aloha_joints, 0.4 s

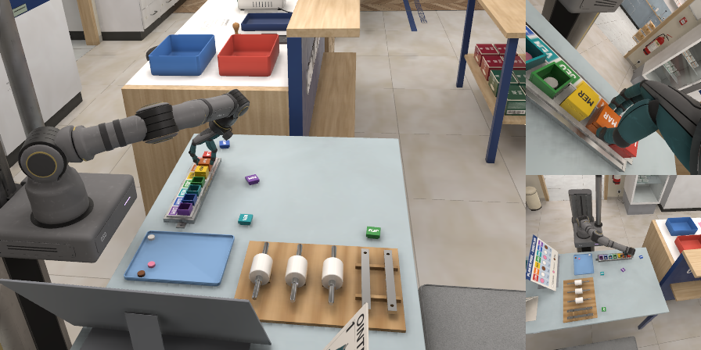R joints -17 79 65 59 -32 88 -113, 321 372 883, 0 0 -100, -100 3 0, 28, tips 13 19 104, 18 60 105, 4 61 104. Torso joints 582. Base. Camera 749 -1008 1682, -15 84 -51, 99 15 -5
[-0.297, 1.386, 1.140, 1.031, -0.565, 1.544, -1.969, 0.35, 0.013, 0.019, 0.104, 0.018, 0.060, 0.105, 0.004, 0.061, 0.104, 0.582, 0.000, 0.000, 0.000]

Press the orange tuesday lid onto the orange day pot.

[-0.310, 1.411, 1.126, 1.010, -0.574, 1.533, -1.984, 0.17, 0.017, 0.047, 0.094, 0.017, 0.040, 0.099, 0.004, 0.051, 0.102, 0.581, 0.000, 0.000, 0.000]
